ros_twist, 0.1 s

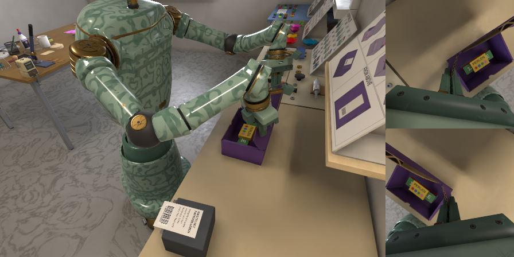R 613 -133 912, 17 25 -95, 73 -68 -5, 2. L 612 133 912, 17 -26 -95, -72 -69 5, 2. Base. Camera 668 -688 1360, -37 69 -63, 90 42 -7

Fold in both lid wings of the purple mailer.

right_twist: {linear: {x: -0.020, y: 0.036, z: 0.000}, angular: {x: -0.07, y: 0.00, z: -0.96}}
right_gripper: {position: 0.000}
left_twist: {linear: {x: -0.030, y: -0.036, z: 0.001}, angular: {x: 0.08, y: 0.00, z: 1.02}}
left_gripper: {position: 0.000}
cmd_vel: {linear: {x: 0.000, y: 0.000}, angular: {z: 0.00}}
